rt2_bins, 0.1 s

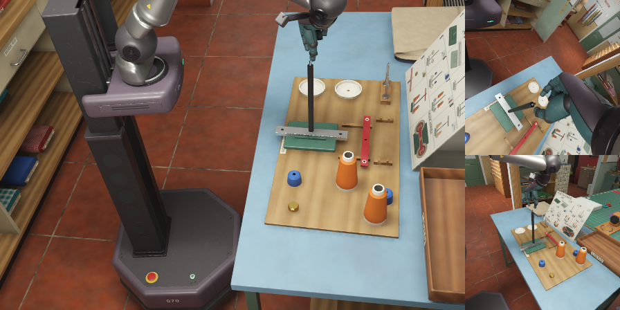R 530 -93 323, 3 -1 -100, -24 97 -1, 15, tips 15 25 124, 15 68 125, 7 43 74, -10 40 66, -22 39 59. Base. Camera 465 -1248 1186, -10 68 -73, 99 3 -11

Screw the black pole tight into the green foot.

0 128 128 128 128 128 128 214 128 128 128 128 128 128 128 128 128 128 128 128 128 128 128 128 128 128
